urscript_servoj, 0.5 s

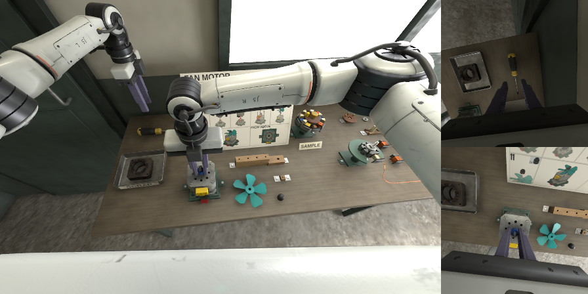R joints 91 4 -98 95 -90 82 -93, 373 56 918, -1 0 -100, 7 -100 0, 19. L joints 86 24 -77 43 -101 95 111, 631 274 965, 0 0 -100, 100 5 0, 38. Torso joints 393. Base. Head -1 54. Camera 143 -1 1353, 59 -1 -81, -2 -100 0
servoj([1.5800, 0.0663, -1.7084, 1.6590, -1.5676, 1.4311, -1.6223]) # right
rq_move(217) # right
servoj([1.4988, 0.4159, -1.3432, 0.7490, -1.7613, 1.6586, 1.9414]) # left
rq_move(179) # left
set_torso([0.393])
set_base([0.000, 0.000, 0.0000])
set_head([-0.0171, 0.9417])

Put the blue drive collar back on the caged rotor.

servoj([1.5674, 0.0655, -1.7202, 1.6574, -1.5816, 1.4186, -1.6214]) # right
rq_move(198) # right
set_base([0.000, 0.000, -0.0004])
set_head([-0.0169, 0.9406])
